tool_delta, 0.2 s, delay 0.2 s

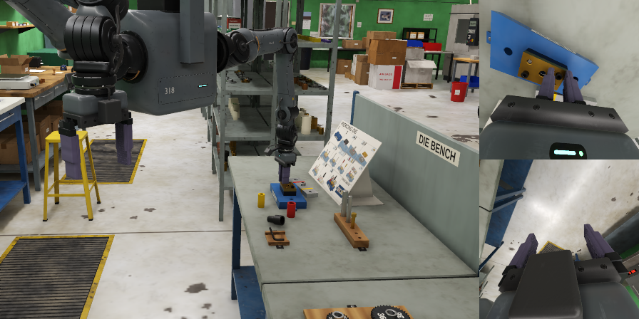R -233 250 773, 0 100 0, -61 0 -79, 94. L 202 655 1869, 0 100 0, -37 0 93, 21. Base. Camera 730, 1 29 96, 100 -3 0

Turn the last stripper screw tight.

R500500500 L500500500500500500479 B500500500
